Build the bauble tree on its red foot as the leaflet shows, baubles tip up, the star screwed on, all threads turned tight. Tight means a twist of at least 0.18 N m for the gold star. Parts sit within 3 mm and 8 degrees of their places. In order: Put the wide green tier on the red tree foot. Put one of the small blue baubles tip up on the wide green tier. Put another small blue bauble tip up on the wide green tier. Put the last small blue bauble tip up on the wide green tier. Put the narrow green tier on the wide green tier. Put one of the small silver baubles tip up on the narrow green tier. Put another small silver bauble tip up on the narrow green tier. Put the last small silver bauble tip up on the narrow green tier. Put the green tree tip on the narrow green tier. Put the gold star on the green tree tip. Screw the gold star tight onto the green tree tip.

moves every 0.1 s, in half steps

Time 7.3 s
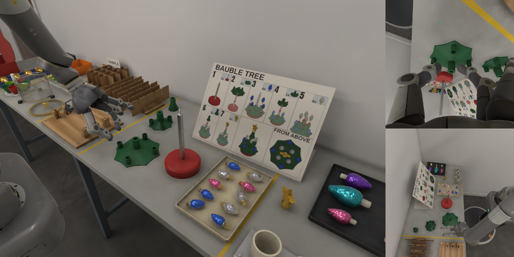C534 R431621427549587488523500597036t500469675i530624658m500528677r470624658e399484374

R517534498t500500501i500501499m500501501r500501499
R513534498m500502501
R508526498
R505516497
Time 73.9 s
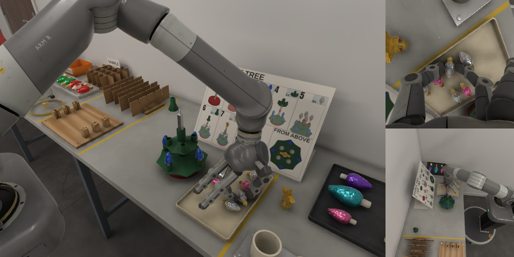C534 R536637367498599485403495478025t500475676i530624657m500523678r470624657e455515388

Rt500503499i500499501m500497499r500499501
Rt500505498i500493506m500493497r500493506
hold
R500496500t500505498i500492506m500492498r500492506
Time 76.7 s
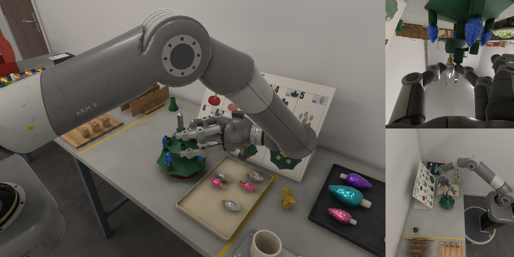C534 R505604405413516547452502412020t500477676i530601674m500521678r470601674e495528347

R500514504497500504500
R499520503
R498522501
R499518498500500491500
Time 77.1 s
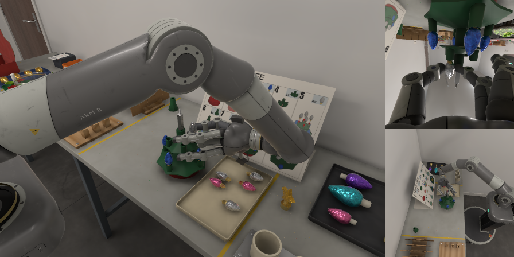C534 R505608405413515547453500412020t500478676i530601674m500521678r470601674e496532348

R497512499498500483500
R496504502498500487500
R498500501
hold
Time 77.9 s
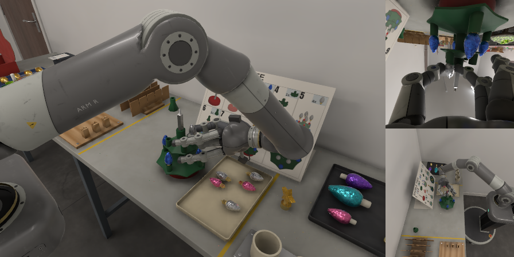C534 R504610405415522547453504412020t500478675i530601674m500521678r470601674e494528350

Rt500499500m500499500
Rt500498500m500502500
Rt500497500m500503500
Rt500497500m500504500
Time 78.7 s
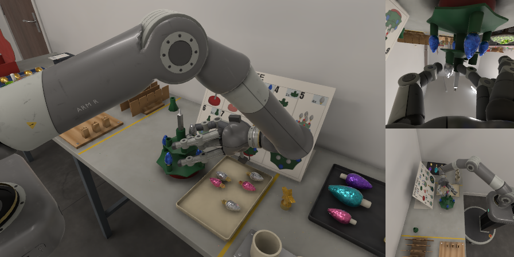C534 R504610405414522547453504412034t500470676i530615665m500528678r470615665e494528350

Ri500510492r500510492
Ri500507495r500507495
hold
R507492497i500501499r500501499
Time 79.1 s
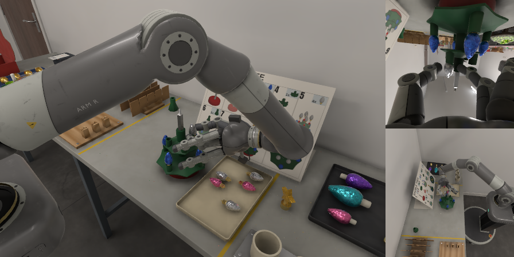C534 R504610405414522547453504412035t500470676i530624658m500528678r470624658e494528350

R517476489i500501499r500501499
R537462480496500491500
R560456469484500477500i500503497r500503497
R576464463471500463500
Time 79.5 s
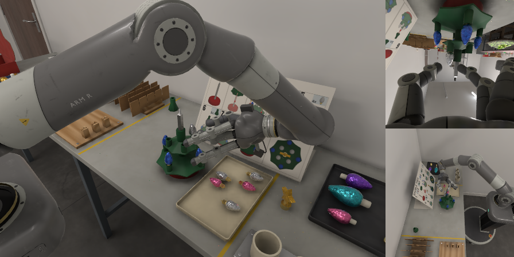C534 R515602400418536545453502412035t500470676i530623659m500528678r470623659e493524347

R580486463464500453500
R580510468460500446500i500503497r500503497
R578524469459502442500
R575536471459504442500
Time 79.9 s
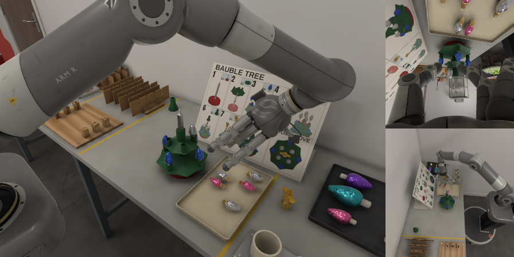C534 R533605392442576528451495413035t500470676i530622659m500528678r470622659e485515354

R570548470459504442500e452470552
R564560476461504443500e451476555
R553574481466504448500
R536574487474504459500
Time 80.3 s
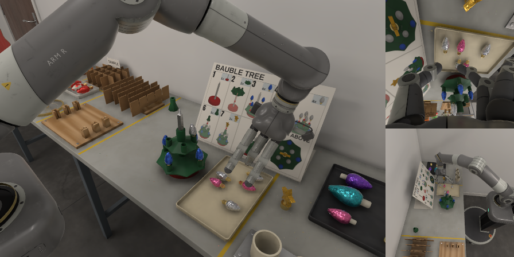C534 R547620387476597507446492416035t500470676i530622659m500528678r470622659e476512366

R519562493483502475500
R507542497491500486500
hold
R498504501
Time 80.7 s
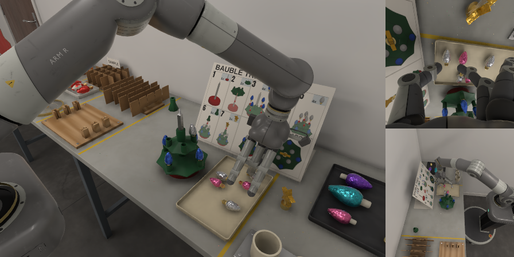C534 R549627386484599501445492417035t500470676i530622659m500528678r470622659e473514371

hold
hold
hold
R499518498t500503500i500503497m500497500r500503498
R499534498t500503499i500502498m500496499r500501499
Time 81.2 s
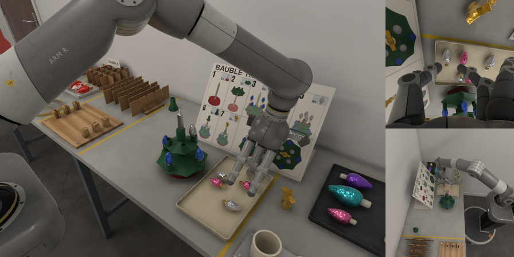C534 R549628386484599501445492417035t500470676i530622659m500528678r470623659e473514371

R502540499t500503500i500503497m500498500r500502498
R502534499t500503499i500502498m500497499r500500499
R500524500t500499500i500503497m500501500r500501499
R500514500t500502499i500502498m500496499r500499501
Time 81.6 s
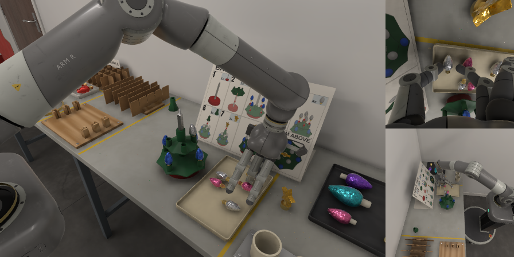C534 R549636386484599501445492417029t500473675i530621661m500525677r470623658e475518372

Rt500500501i500505496m500501501r500501499
hold
Rt500499501
R500502500
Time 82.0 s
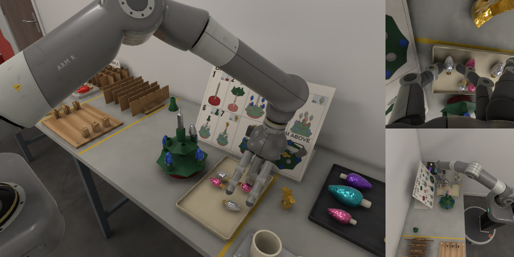C534 R549636386484599501445492417028t500473676i530624657m500525678r470624657e475519372

hold
hold
Rt500505500m500495500
hold
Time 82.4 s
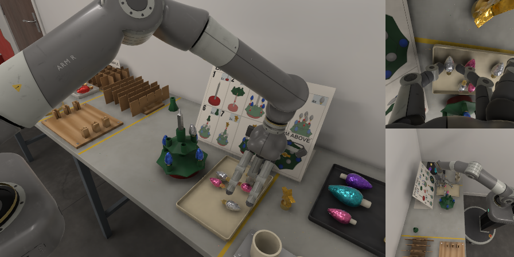C534 R549636386484599501445492417025t500475676i530625657m500523678r470624657e475519372

Rm500495500
Rt500502499i500498501m500496498r500499501
Rt500504498i500494505m500492497r500496504
Ri500493506r500493506
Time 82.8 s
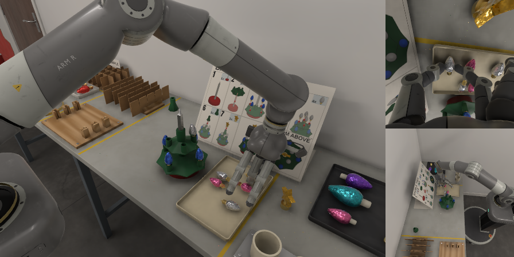C534 R549637386484599501445492417020t500477675i530621660m500520678r470622659e475519372

R497488499t500505499i500492506r500492506
R497468499i500492506r500492506
R496438502495502498500i500492506r500492506
R490412507487504495500i500492505r500492505
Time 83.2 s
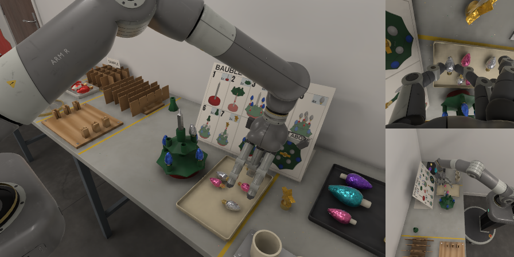C534 R548630386485599500445491417020t500477676i530613666m500520678r470614666e473515372

R477394518480508492500i500492505r500492505
R467384523475510490500i500492505r500492505
R459384525470512488500i500493504r500494504
R452388530464514486500r500494503
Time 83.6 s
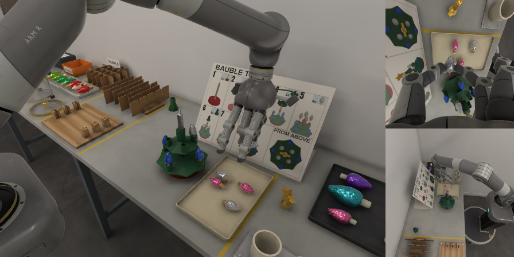C534 R542605389492598484438483424020t500477676i530603672m500520678r470604672e457504378

R443392534461514483500
R439398539459514480500
R431408542457516476500
R424422546453518472500
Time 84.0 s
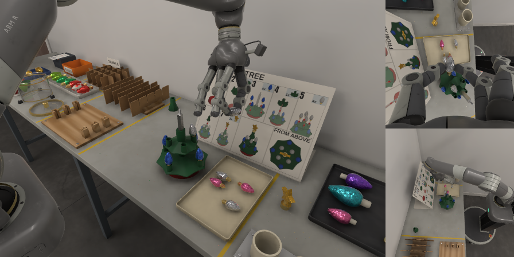C534 R527581398505588453424473441020t500477676i530601673m500520678r470600673e438502387

R417442549449518467500
R413462553447518464500
R411492554448516461500
R410522553447514459500
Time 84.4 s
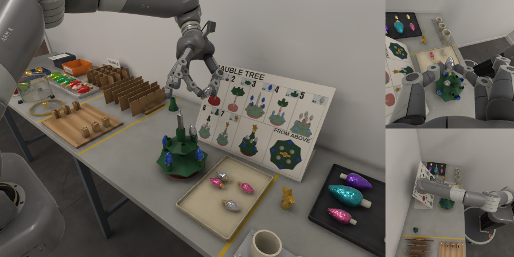C534 R508574408519561423411479460020t500477676i530601673m500520678r470600673e419514400

R414550548450512460500
R425576543455508462500
R439592534461506466500
R450602526468504471500
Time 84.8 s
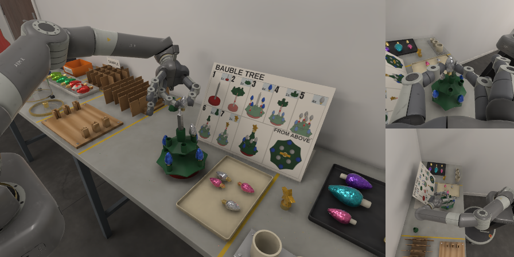C534 R494587416527531409405492470020t500477676i530601673m500520678r470600673e407543411

R467596518476502478500e502606514
R484574508485502487500
R496546500493502495500
R499520498
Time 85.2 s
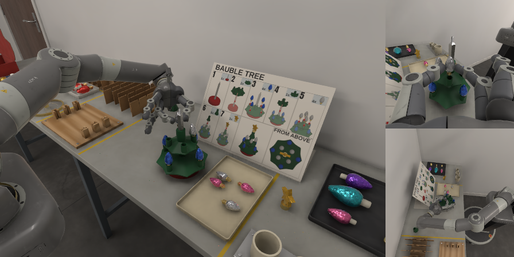C534 R489603418528515405404500471020t500477676i530601673m500520678r470600673e408560413

hold
hold
R500500500
R500504500
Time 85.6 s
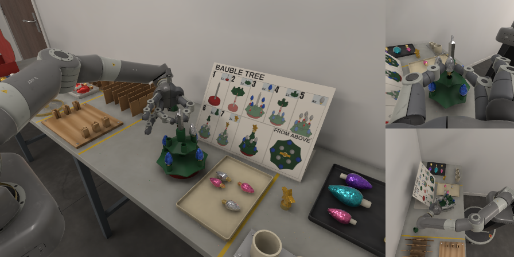C534 R489604418528516405404500472020t500477676i530601673m500520678r470600673e408561413

R500510500499500503500
R500516500
R502520499
R502520499504500500500
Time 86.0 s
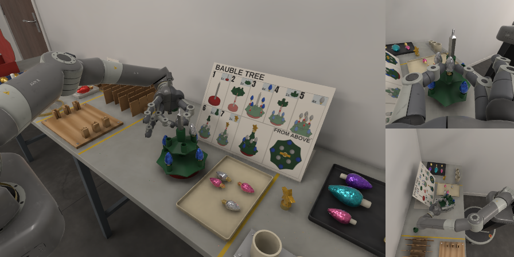C534 R489608418528516405404499472020t500477676i530601673m500520678r470600673e409563413

R501514497513500500500
R498508496516500501500
hold
R500502500504500500500
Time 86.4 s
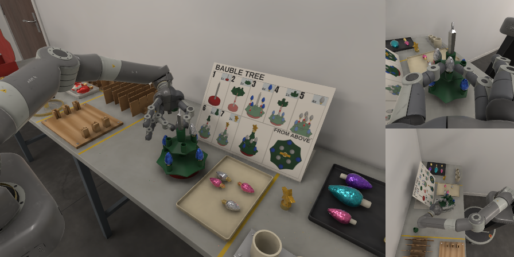C534 R489610418528523407404500472020t500477676i530601673m500520678r470600673e408560413

Rt500505498i500499501m500494499
hold
hold
Rt500502499m500497499
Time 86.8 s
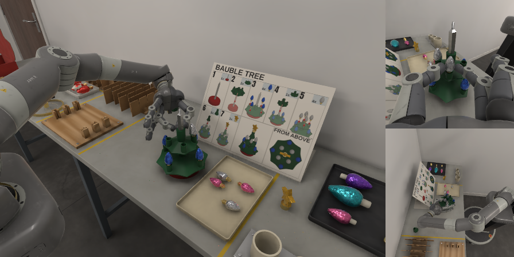C534 R489610418528524407404501472020t500478675i530600674m500521678r470600673e408559413

Rt500500501i500500499m500499499
Rt500498500m500501499
Rt500497500m500502500
Rt500496500i500501500m500504500
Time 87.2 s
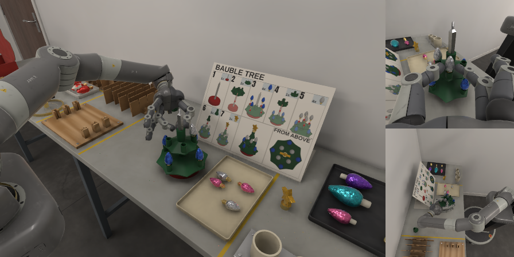C534 R489610418528524407404501472024t500475676i530600673m500523678r470600673e408559413

Rt500494500i500507497m500506500r500506497
R500498500i500512493r500513492
Ri500516490r500515491
Rt500498500i500515489r500513491
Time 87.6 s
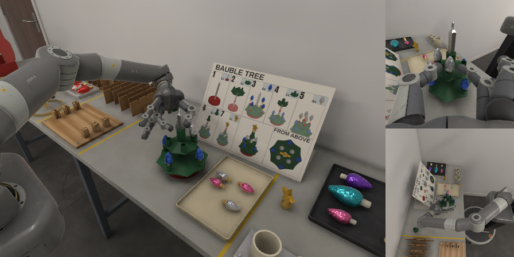C534 R489610418528524407404501472034t500470676i530612667m500528678r470611667e408559413

Ri500511491r500510493
Ri500507494r500509493
hold
R498492505
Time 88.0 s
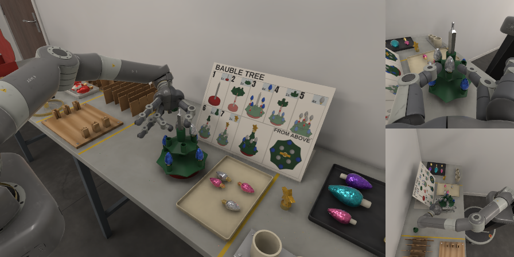C534 R489610418528524407404501472036t500469676i530624658m500528678r470623658e408559413

R493476519i500501499
R496452524504498505500r500501499
R502420514513498514500
R514396493525498524500e489394487
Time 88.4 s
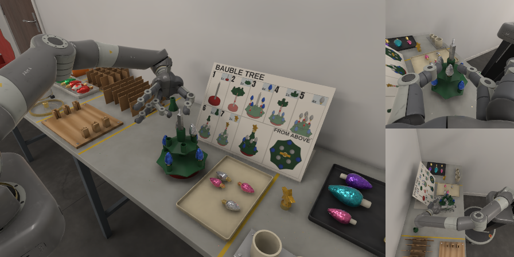C534 R489596422527532409405496470036t500469676i530624657m500528678r470624657e408551413

R527392465534496533500e475392481
R539404443540494536500e471404476
R545422432544492536500e486404471
R551442422544490536500
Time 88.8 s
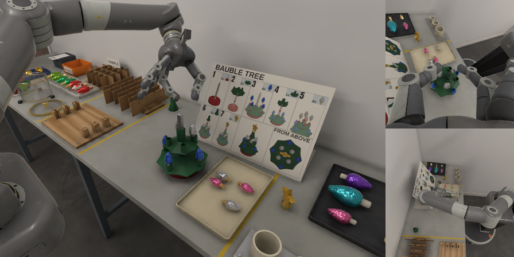C534 R498578409517565426410480462036t500469676i530625657m500528678r470625657e403528407

R557466410547486537500
R558490405551484536500
R556516404550484534500
R555538407549484532500
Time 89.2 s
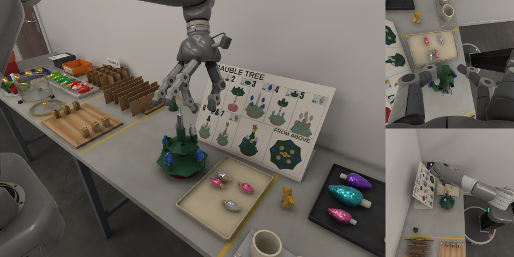C534 R510578389502590456422474443036t500469676i530625657m500528678r470625657e413503394

R553556412547482528500
R549568418544484523500
R543578428540486518500
R538582437536486514500
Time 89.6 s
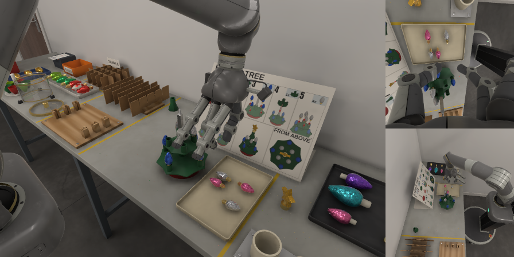C534 R520594373489598487434483427036t500469676i530625657m500528678r470625657e433493380

R533588444533488513500
R530592448530488512500
R527598454529490510500
R523604460527492509500
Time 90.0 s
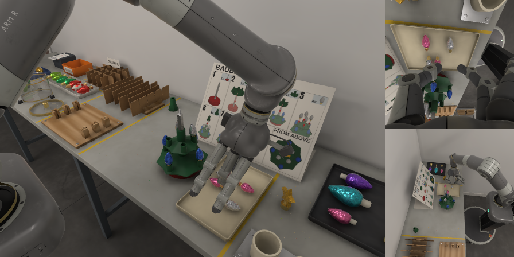C534 R526612363481598506441493420036t500469676i530625657m500528678r470625657e454496372

R514590473521494506500
R506568486512496503500
R500540496
hold
